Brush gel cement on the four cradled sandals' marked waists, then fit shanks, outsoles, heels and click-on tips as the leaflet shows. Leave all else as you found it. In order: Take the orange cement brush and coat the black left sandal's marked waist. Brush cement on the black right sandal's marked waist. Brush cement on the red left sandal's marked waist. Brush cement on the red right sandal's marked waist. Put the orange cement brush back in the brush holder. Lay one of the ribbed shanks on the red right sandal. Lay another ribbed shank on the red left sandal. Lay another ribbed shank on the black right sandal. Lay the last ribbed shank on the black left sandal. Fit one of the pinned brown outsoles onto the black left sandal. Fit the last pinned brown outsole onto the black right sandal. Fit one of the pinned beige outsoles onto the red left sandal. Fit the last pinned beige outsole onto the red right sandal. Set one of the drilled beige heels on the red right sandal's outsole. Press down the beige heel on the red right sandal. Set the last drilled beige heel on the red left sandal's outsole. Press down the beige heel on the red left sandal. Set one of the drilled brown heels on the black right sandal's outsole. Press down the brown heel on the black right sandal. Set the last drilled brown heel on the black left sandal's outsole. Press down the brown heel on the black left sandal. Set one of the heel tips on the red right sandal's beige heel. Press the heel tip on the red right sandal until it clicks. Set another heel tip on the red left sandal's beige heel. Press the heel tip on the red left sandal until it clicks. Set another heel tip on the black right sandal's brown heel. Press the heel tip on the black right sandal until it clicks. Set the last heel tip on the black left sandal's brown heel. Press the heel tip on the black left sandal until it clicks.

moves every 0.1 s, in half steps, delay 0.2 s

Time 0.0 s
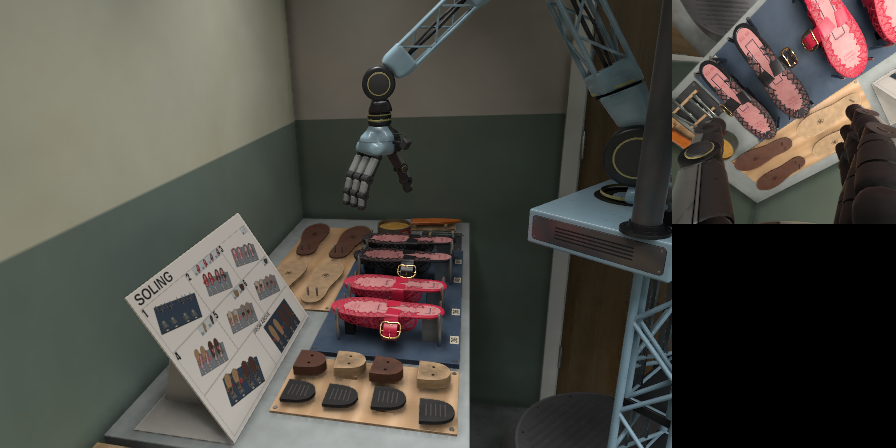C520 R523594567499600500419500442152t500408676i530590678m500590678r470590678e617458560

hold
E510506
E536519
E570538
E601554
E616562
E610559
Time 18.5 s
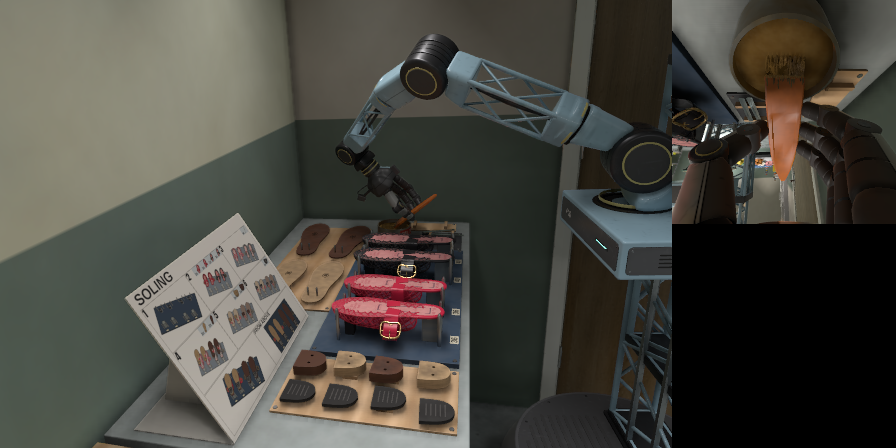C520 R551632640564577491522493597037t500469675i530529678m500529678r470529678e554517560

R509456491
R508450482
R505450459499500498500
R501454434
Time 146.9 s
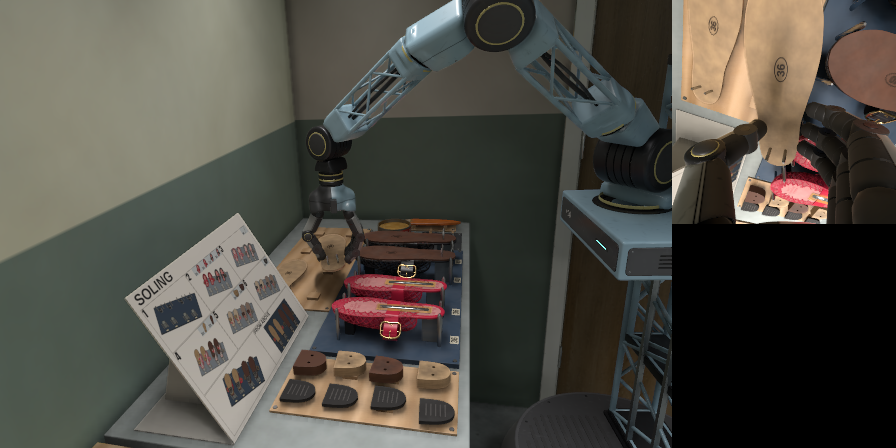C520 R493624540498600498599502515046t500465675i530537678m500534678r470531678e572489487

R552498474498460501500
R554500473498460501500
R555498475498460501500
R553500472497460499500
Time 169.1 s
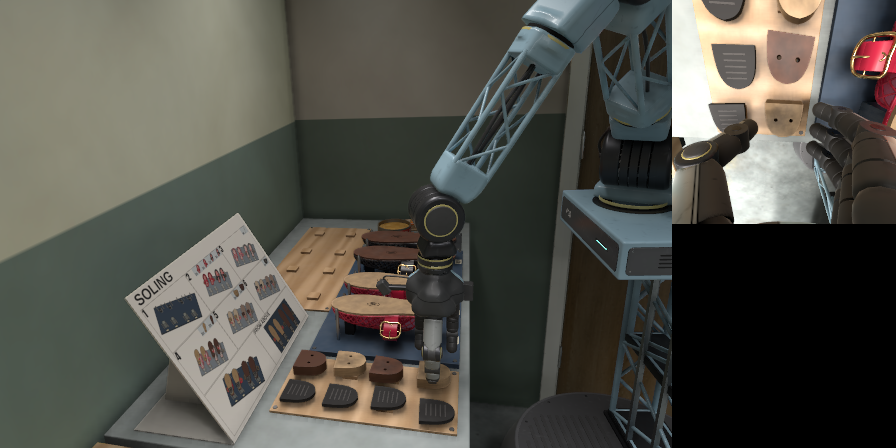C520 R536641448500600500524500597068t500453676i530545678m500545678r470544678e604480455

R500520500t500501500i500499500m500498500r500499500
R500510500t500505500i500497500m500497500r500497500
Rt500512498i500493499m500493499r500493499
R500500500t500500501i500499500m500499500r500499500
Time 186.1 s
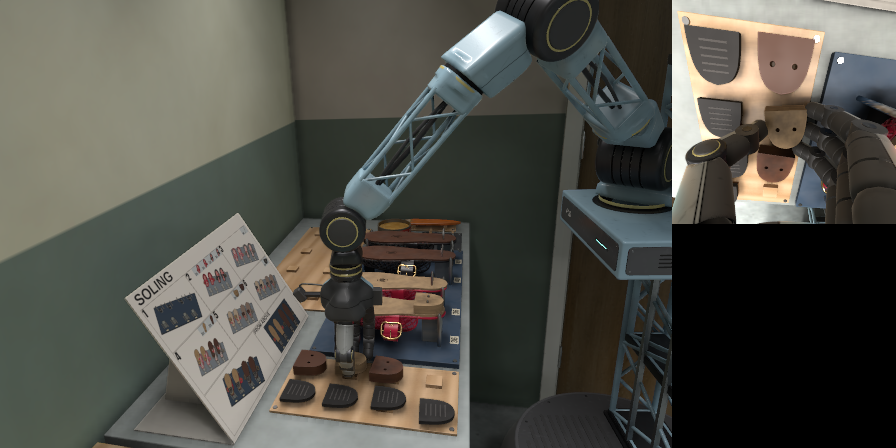C520 R497646460500600500518500598044t500468675i530535678m500535678r470524675e580496460

R500484500
R500464500
R501442502
R506420506
R516410514
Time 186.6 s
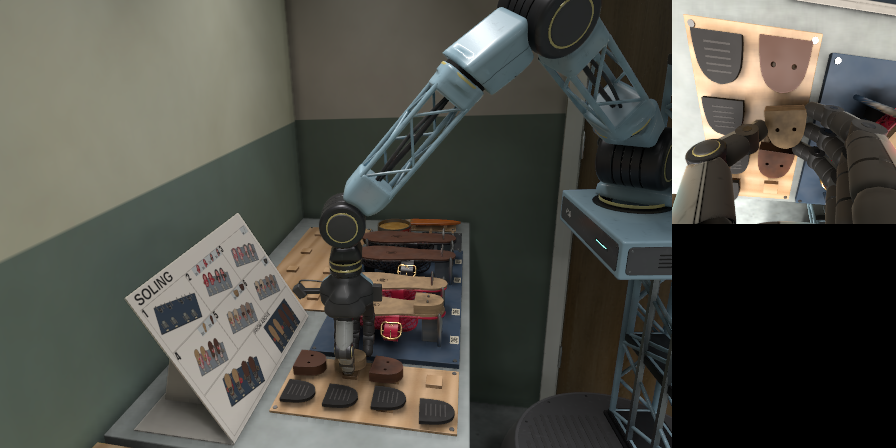C520 R497642460500600500518500598044t500468675i530535678m500535678r470524675e583492461

R533416528
R552432547499502498500
R570452563
R578464574501502497500
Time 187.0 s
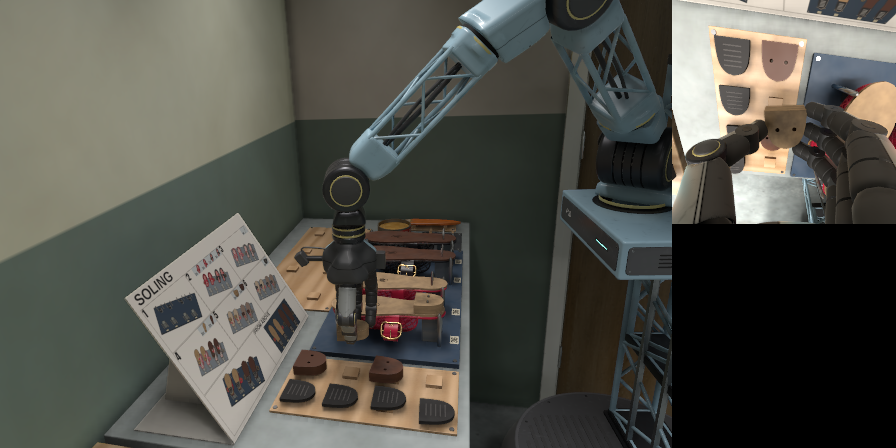C520 R502625464499600500518500598044t500468675i530535678m500535678r470524675e592480466

R585476579502502499500
R587484578502504499500
R588490580
R586496581501504497500
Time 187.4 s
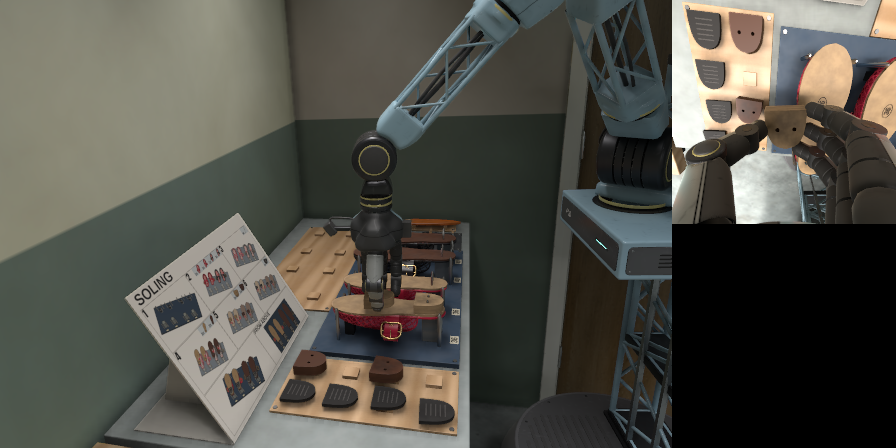C520 R517619478499600500520501598044t500468675i530535678m500535678r470524675e603468476

R589500582
R589500582
R588500580502502499500
R583502576501504497500e536474537
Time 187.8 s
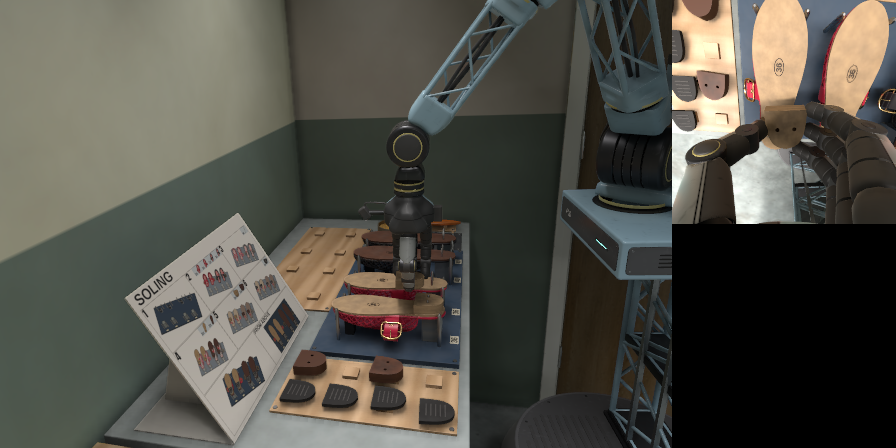C520 R535618494500600499522501598044t500468675i530535678m500535678r470524675e611460486

R571506564501504497500
R554508550
R536508533
R518506517
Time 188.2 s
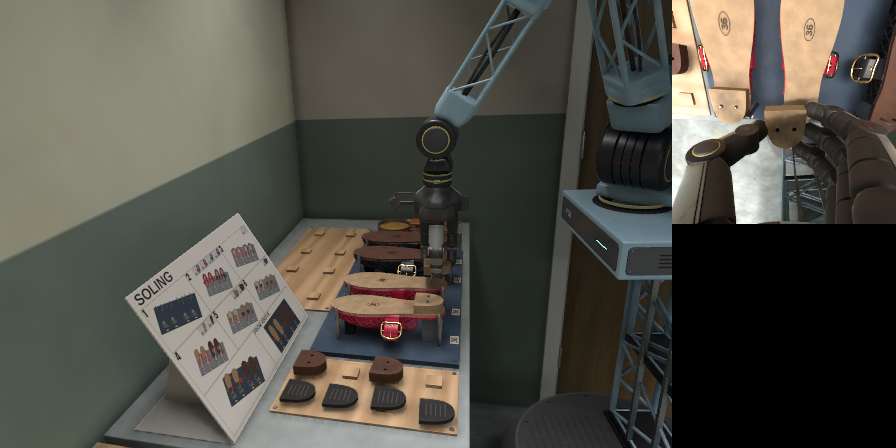C520 R551619508500600499524501597044t500468675i530535678m500535678r470524675e617456494

hold
hold
R500500500
hold
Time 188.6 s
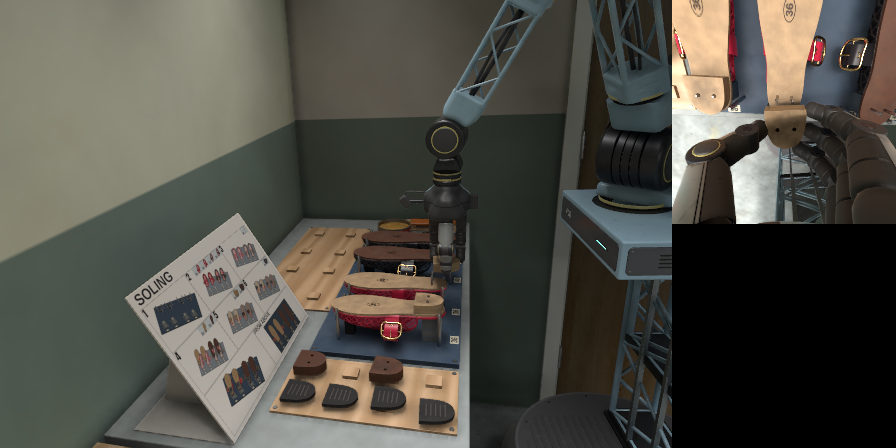C520 R554620512500600500524500597044t500468675i530535678m500535678r470524675e617455495

hold
Rt500520495r500497500
hold
hold
R498500501
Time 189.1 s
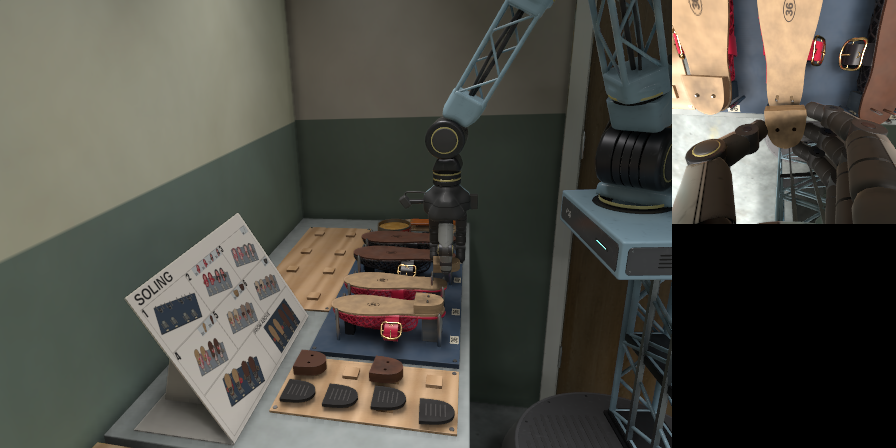C520 R554620512501600500524500597044t500467675i530535678m500535678r470523676e617455494

R496500500500502500500
R489502501503504501500
R483504502504504500500
R476506502504506500500
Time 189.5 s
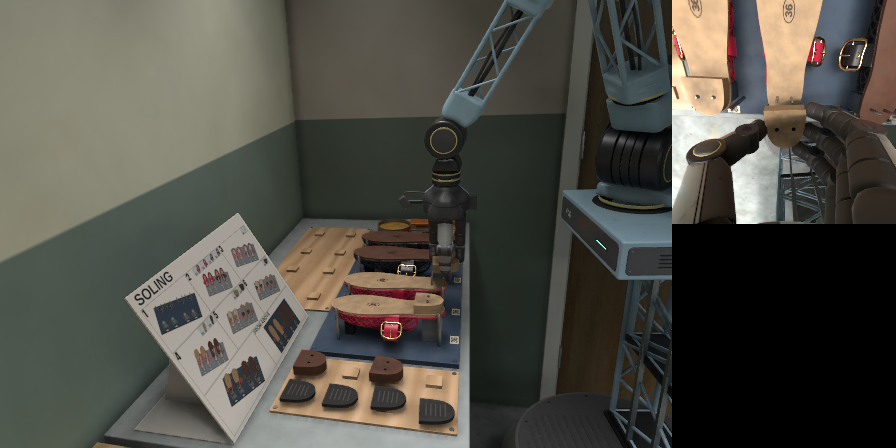C520 R553620512501600500525499597045t500467675i530534678m500535678r470523676e616456494

R471506504504508500500
R475506504504508500500
R480508501504504500500
R489510501503502501500
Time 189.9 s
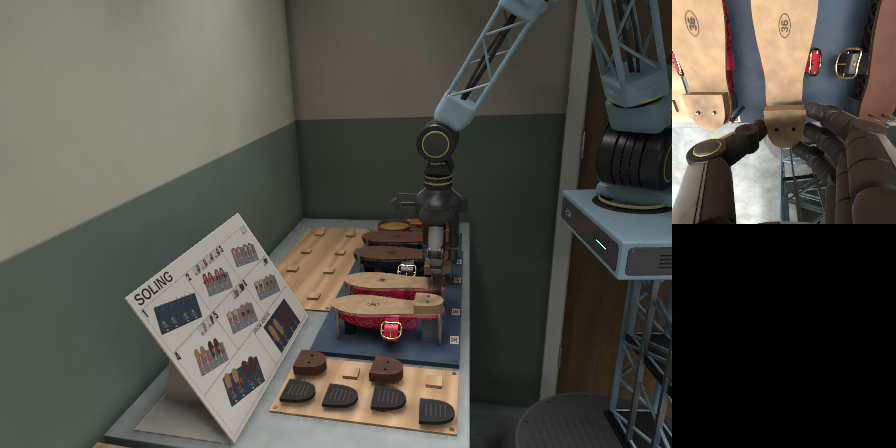C520 R548621513501600504530496595045t500467675i530534678m500535678r470523676e612459490

R496512500
R498516501
R500518500
R500522500
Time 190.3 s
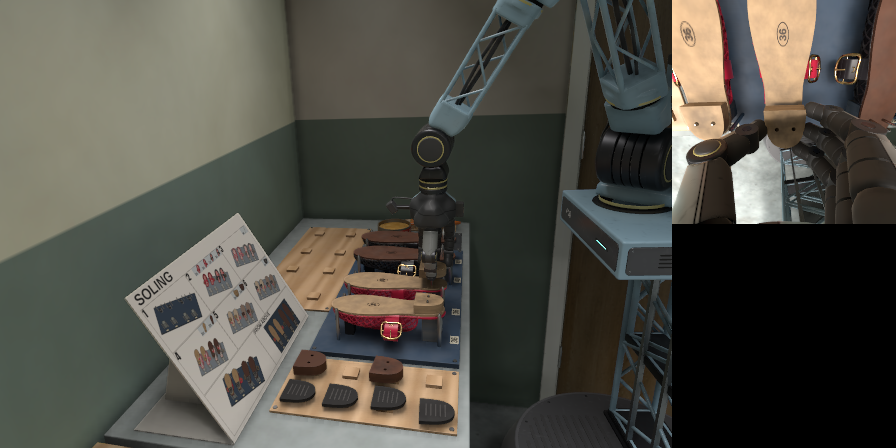C520 R547624513501600505530495595045t500467675i530534678m500535678r470523676e610460488

R500528500
R500528500
R500526500
hold
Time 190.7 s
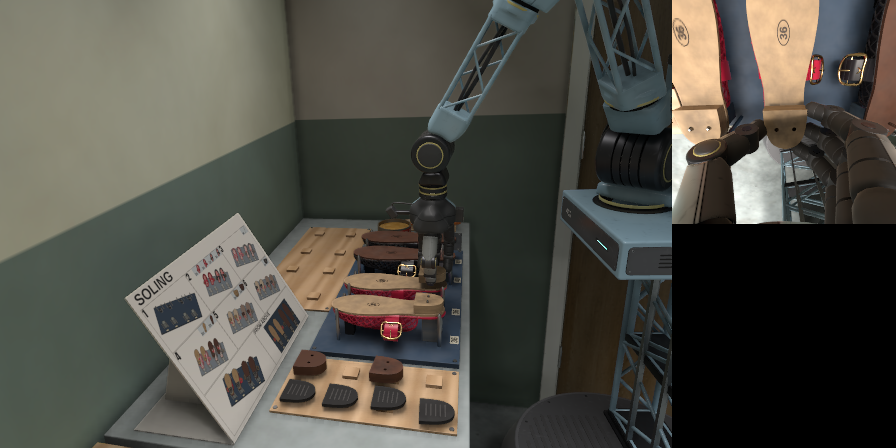C520 R546627513501600505530495595046t500466676i530536678m500536678r470523676e606462487

R503512501
hold
hold
hold
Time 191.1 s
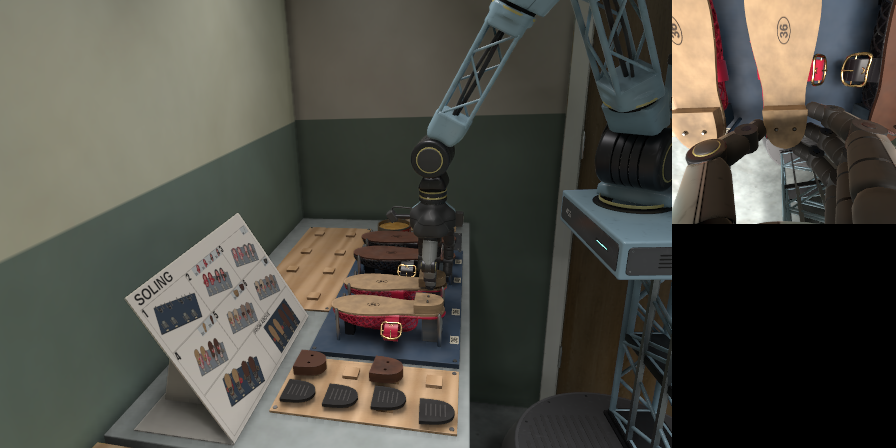C520 R547628513501600505531495595047t500465676i530536678m500536678r470523676e605463487

hold
R500506500t500512497i500491498m500491498r500499500
Rt500501500i500499500m500499500r500500501
Rt500499500i500501500m500501500r500501500
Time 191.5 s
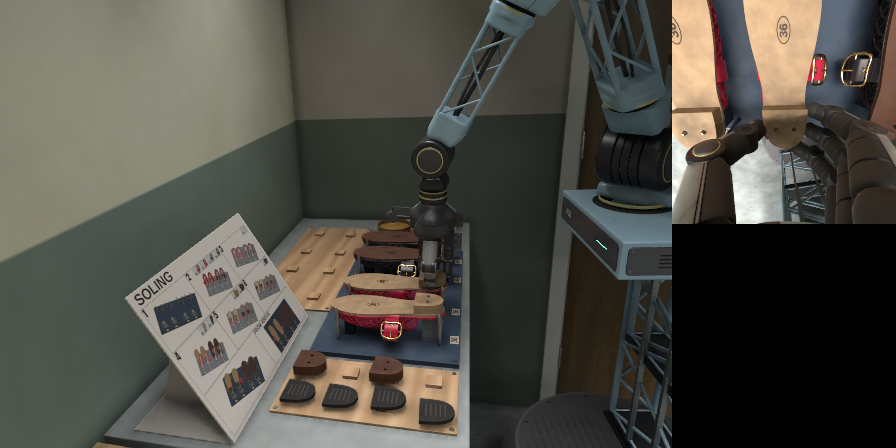C520 R547629513501600505530495595048t500465676i530536678m500536678r470523676e605463487

Rr500501500
Rt500499500i500501500m500501500r500502500
Rr500502500
Rt500496500i500505500m500505500r500506500
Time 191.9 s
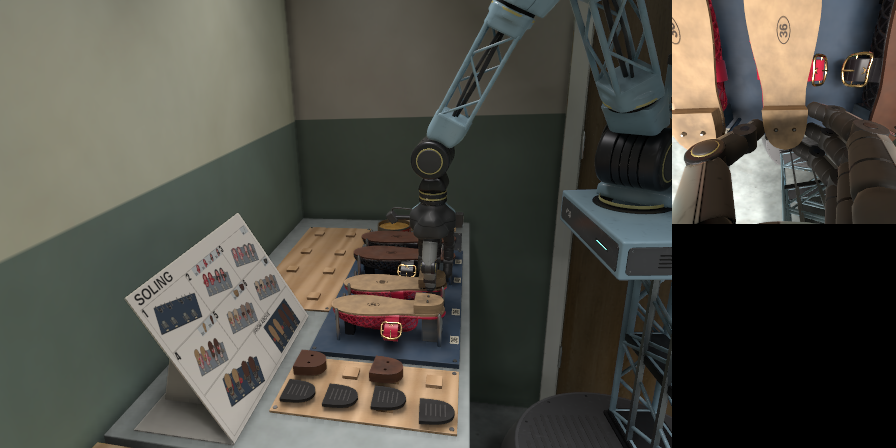C520 R546629513501600505531495595052t500463676i530538678m500538678r470524676e605463487

Rt500491500i500509500m500508500r500514501
Ri500507500m500506500r500515502
Rt500495500i500503500m500503500r500512502
Ri500499500m500499500
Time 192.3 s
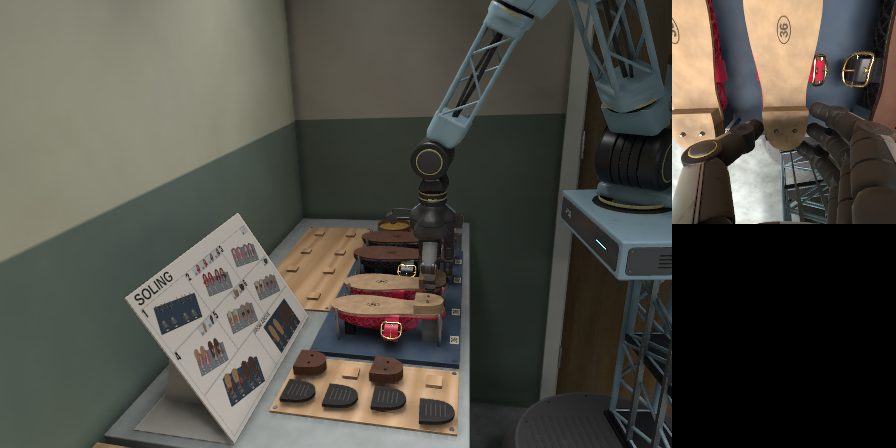C520 R547629513501600505530495595064t500457676i530545678m500544678r470536677e605463487

Ri500497500r500503500
hold
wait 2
R500498500
hold
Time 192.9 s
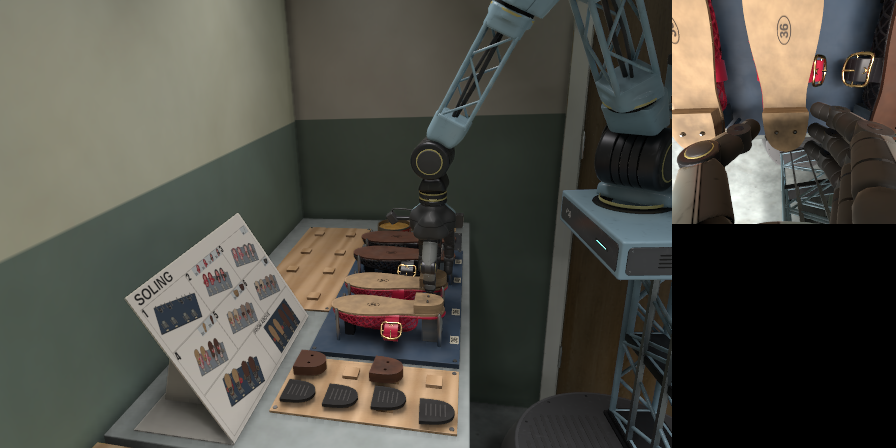C520 R547629513501600505530495595065t500455676i530543678m500543679r470542678e605463487

R500494500
R500488500
R500480500
R502474499
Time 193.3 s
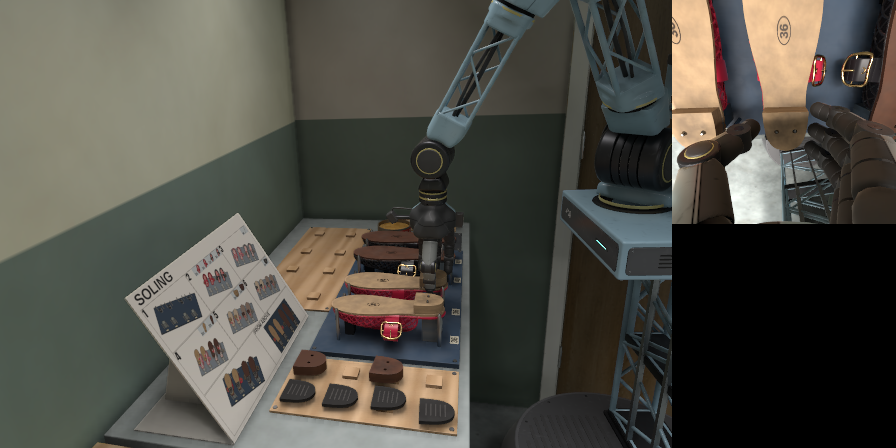C520 R546628513501600505530495595065t500455676i530543678m500543679r470542678e606462487

R500474500
R500478500
R500488500
R500494500
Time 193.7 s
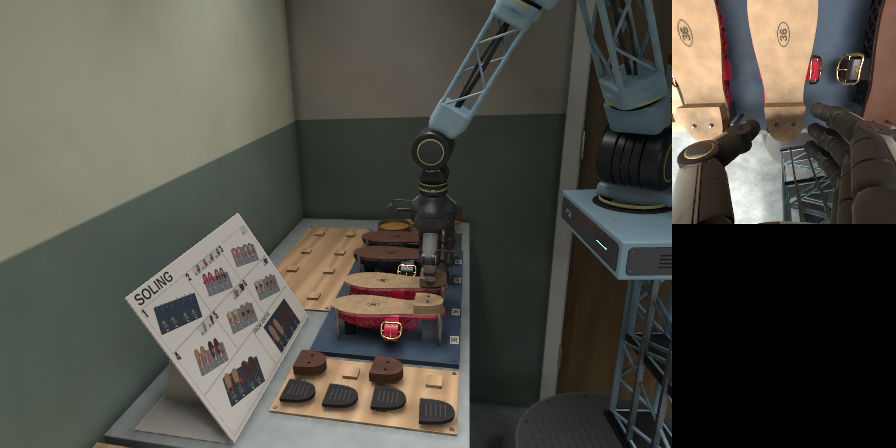C520 R547623513501600505530495595065t500455676i530543678m500543679r470542678e610460488

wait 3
Rt500504500i500496500m500496500r500497500
Rt500507500i500492500m500493500r500493500
R498500501t500510500i500490500m500490500r500490500
R496500502498498501500t500512500i500488500m500488500r500488500
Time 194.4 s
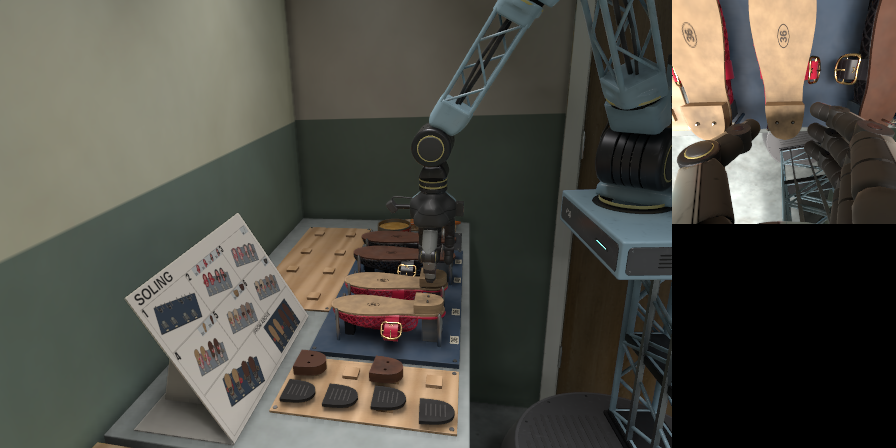C520 R547622513501600505530495595062t500456676i530541678m500542679r470541678e611460488

R495500503t500513500i500488500m500488500r500488500
R496500505497496499500t500513500i500488500m500488500r500488500
R495500503497496499500t500511500i500494500m500494500r500494500
R495500503498496501500t500506500i500494500m500494500r500495500
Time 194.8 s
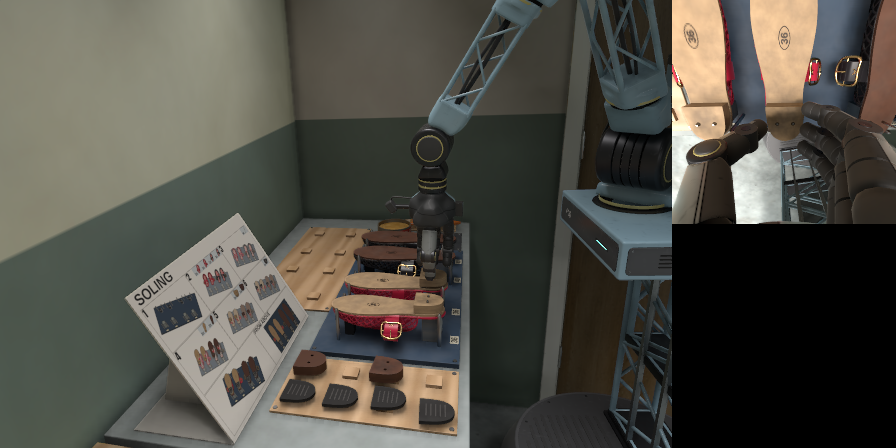C520 R546622513500600504529496595036t500469676i530528679m500529679r470528678e610460489

R495500503496498502500t500504499i500497499m500497499
R495500503496496502500t500511496i500492498m500492498r500493498
R493500504t500501500i500498500m500497500r500498500
R496500505497496499500t500505498i500497499m500497499r500498499
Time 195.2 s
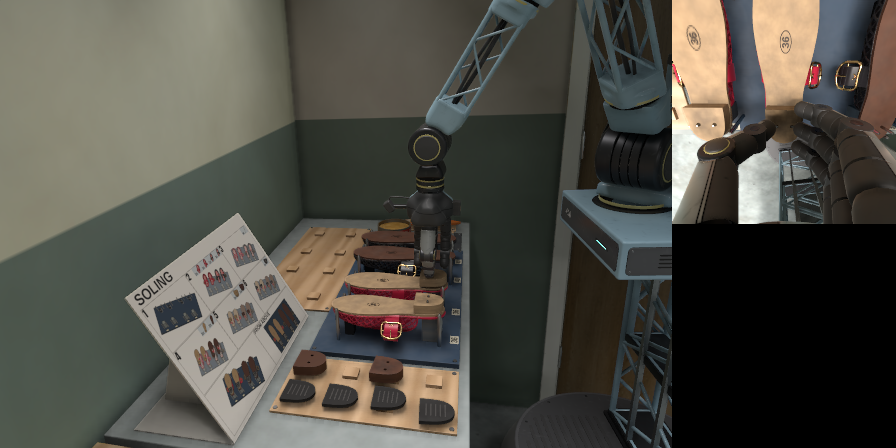C520 R545623513500600502527498596021t500477676i530521678m500522678r470522678e609460491

R496502502t500496502i500502501m500501501r500501501
R496506502497496499500t500497501
R496512502498498501500
R499520503i500501500
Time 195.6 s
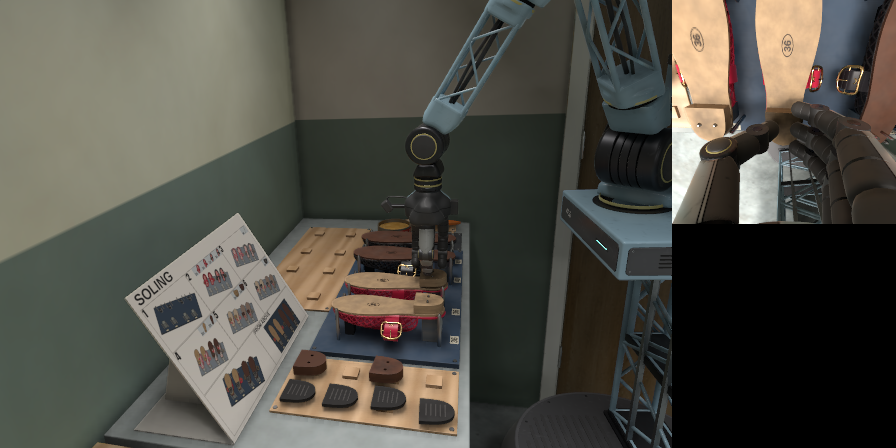C520 R544623514500600500525500597015t500481675i530518678m500519678r470519678e607460493

R499526503
R500536500
R500538500
R502540499t500499501m500502501
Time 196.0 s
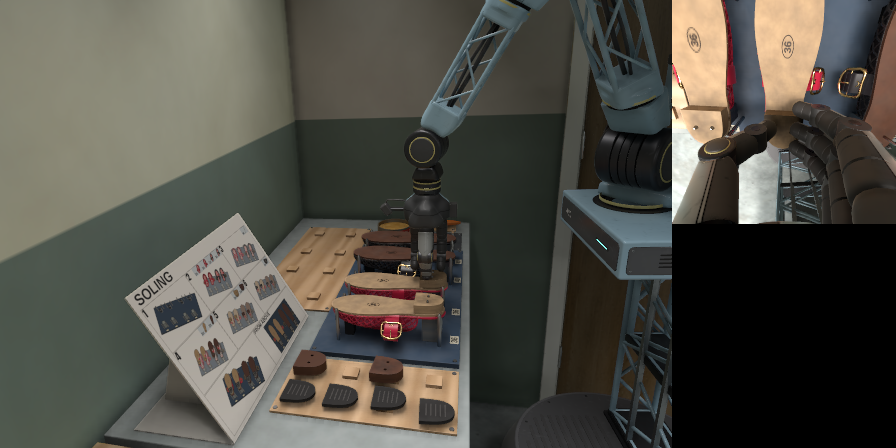C520 R543625514500600500524500597017t500479675i530519678m500518678r470519677e605461493

R502538499
Rt500501500i500499499m500501501r500501501
R502536499t500505499i500496499m500499501r500499501
Rt500510497i500494498m500496500r500496500
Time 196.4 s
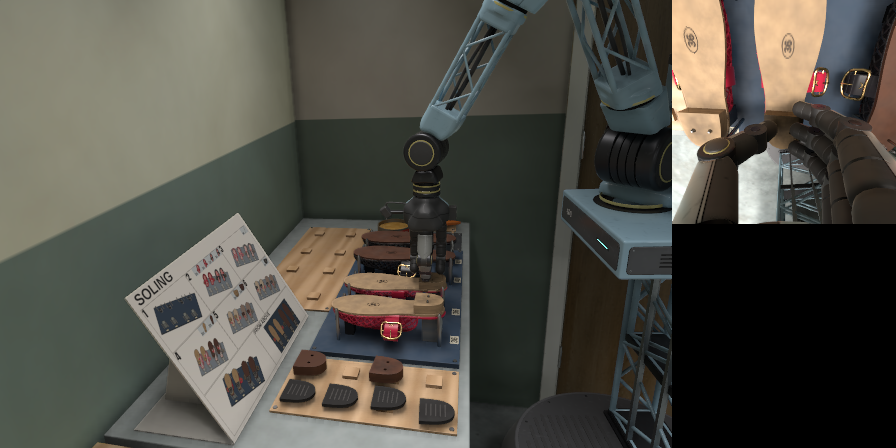C520 R543626514499600499524501597016t500479675i530519678m500518676r470518676e604462493

Rt500516495i500492498m500493499r500493499
R502534499t500512496i500497499m500497500r500497500
R502532499t500494501i500514502m500511502r500511502
R501522497t500471504i500529503m500524504r500527503
R501508497t500463504i500534502m500525504
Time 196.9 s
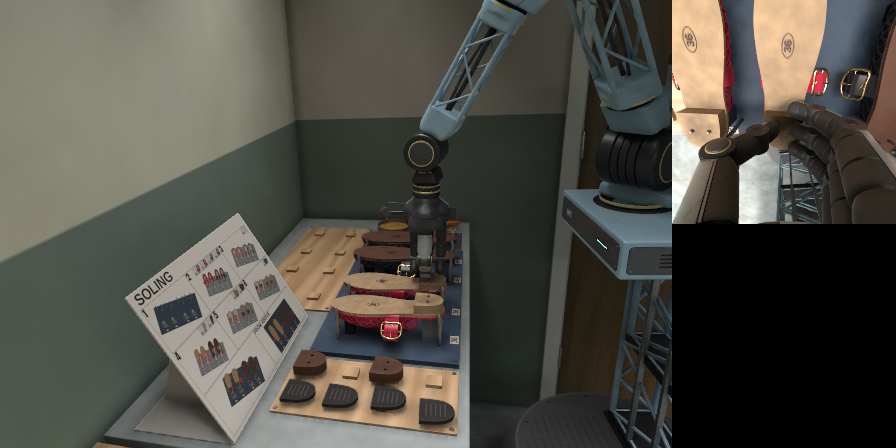C520 R543627515500600500524500597008t500485672i530513676m500517675r470516675e604462493

R501490497t500458504i500525500m500531504r500531504
R500472496t500464501m500536501r500534501
R491456480t500486499m500519499r500516499
R482456458500502500500t500499500m500505500r500504500
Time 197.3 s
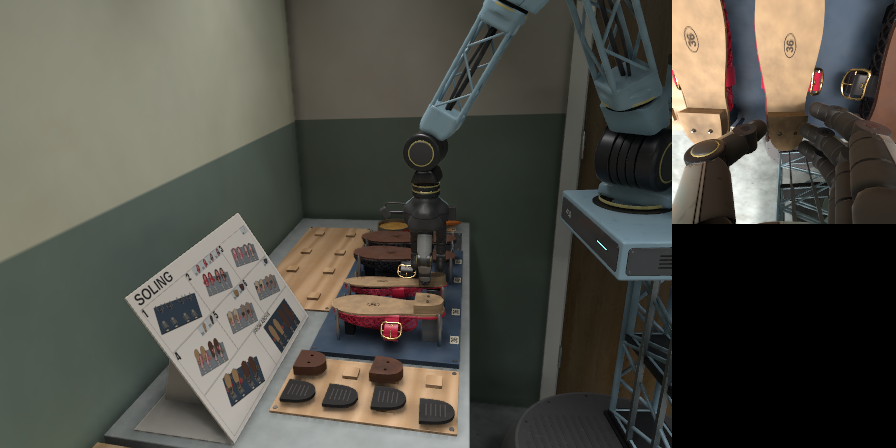C520 R543626514500600500524500597066t500452676i530547678m500542679r470543679e606461493

R467472434t500505501m500496501r500496501
R456486413500502500500
R453496400500504500500t500503500m500497500r500497500
R451500395m500498500
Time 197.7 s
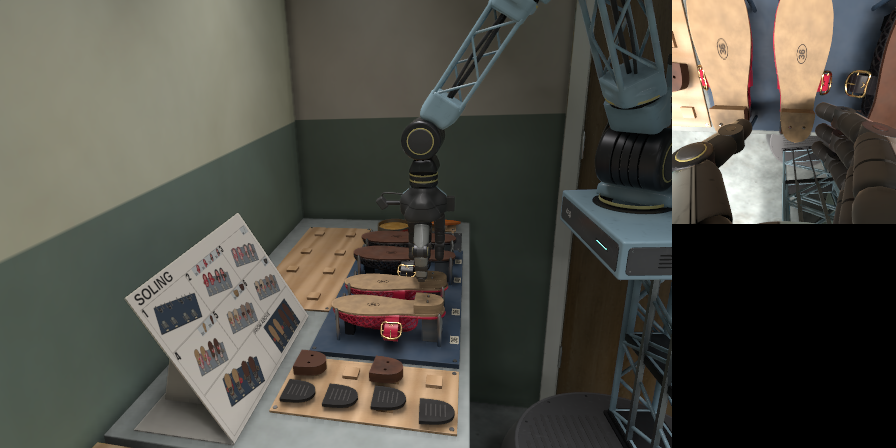C520 R539618504500600500525500597083t500446676i530550678m500552678r470552678e610460487

R451500395500504500500
R451498395498504501500
R451502395498504501500
R450506398498504501500e485538438
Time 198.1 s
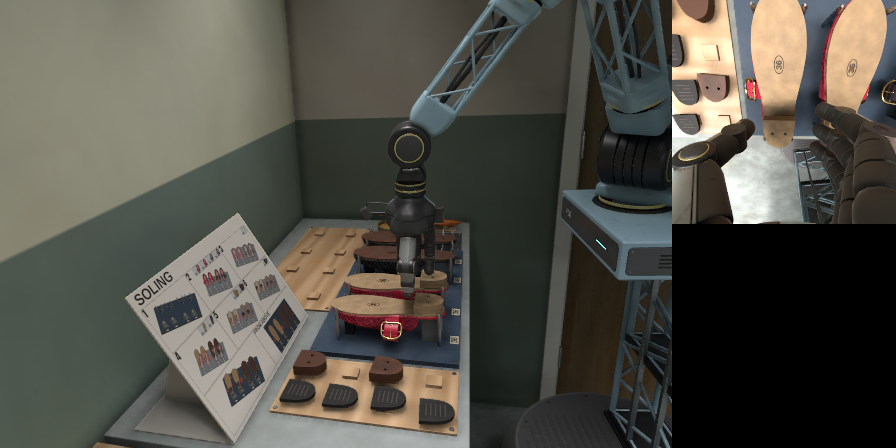C520 R529618484500600500528499596078t500448676i530550678m500550678r470550678e608466476

R453520403e479544436
R456534410499504503500e472548443
R465552426
R474566448
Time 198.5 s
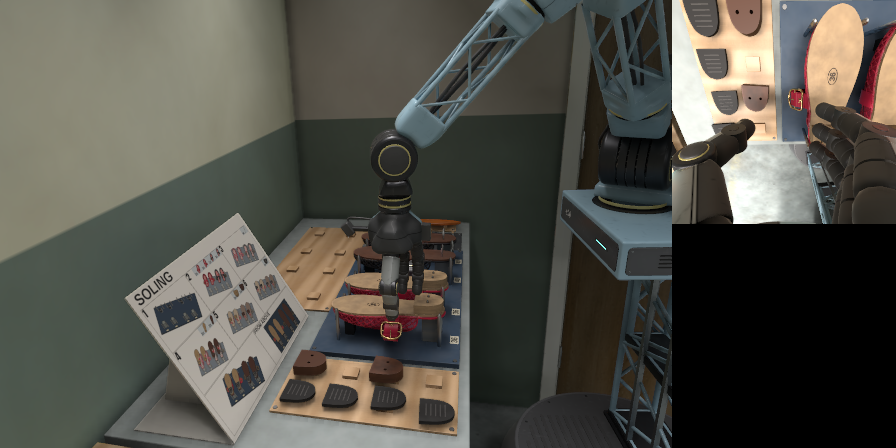C520 R519620463500600500530500595078t500448676i530550678m500550678r470550678e604474463

R486568469
R493560488
R497542499
R501522502
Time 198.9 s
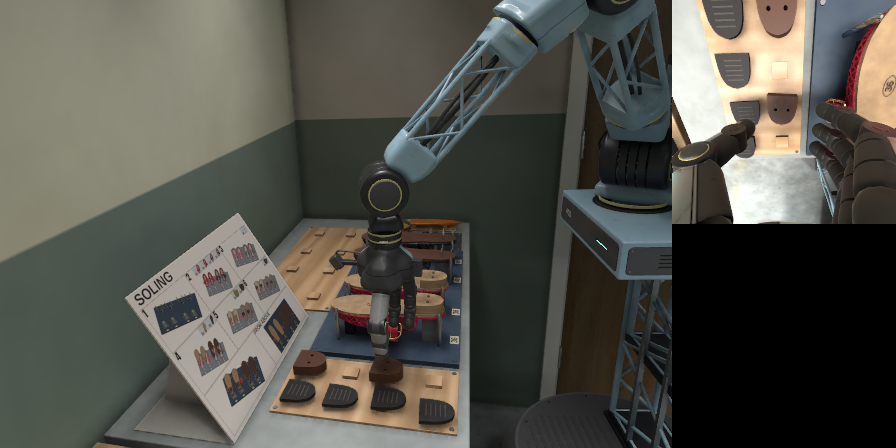C520 R514632453500600500531500595078t500448676i530550678m500550678r470550678e597483457

R499508503
R500502500500500500500
hold
hold
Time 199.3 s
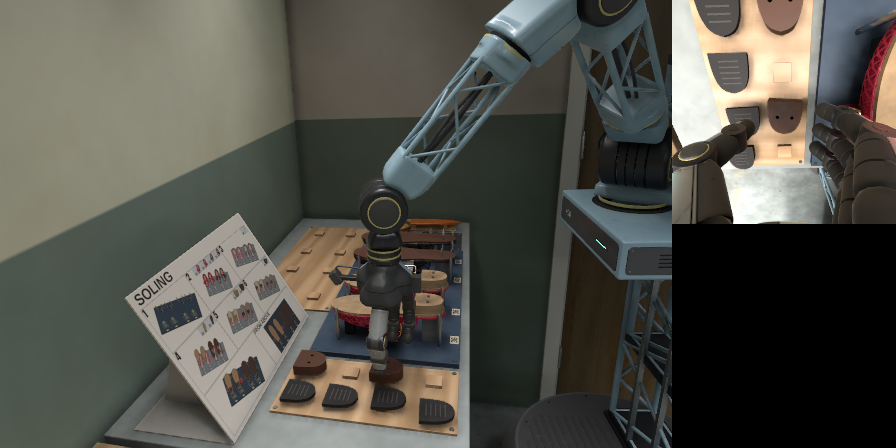C520 R514637453499600500531500595078t500448676i530550678m500550678r470550678e595485457

hold
hold
R501502502t500504500i500496500m500497500r500497500
R503506501t500505500i500495500m500495500r500495500
R503516501t500505500i500495500r500495500
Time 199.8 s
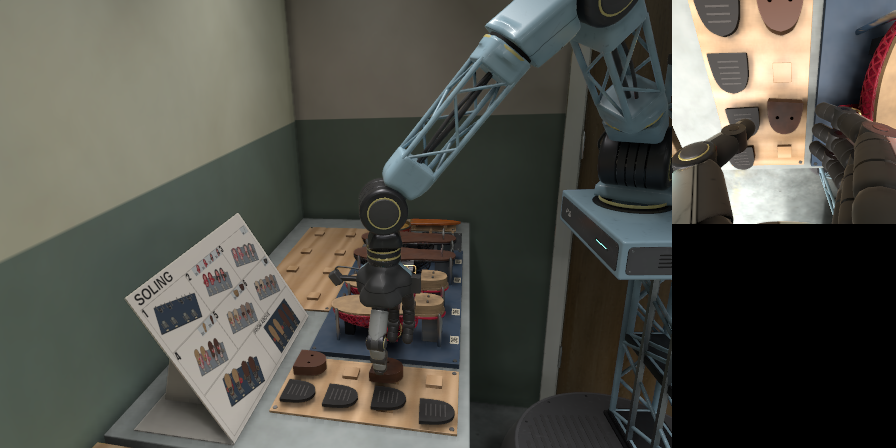C520 R514637453500600500531500595077t500449676i530549678m500549678r470549678e595485456

R502526499t500505500i500495500m500495500r500495500
R503534501t500505500i500495500m500495500r500495500
R503534501t500502500i500499500m500498500r500499500
R501530502t500510498i500495499m500495499r500495499
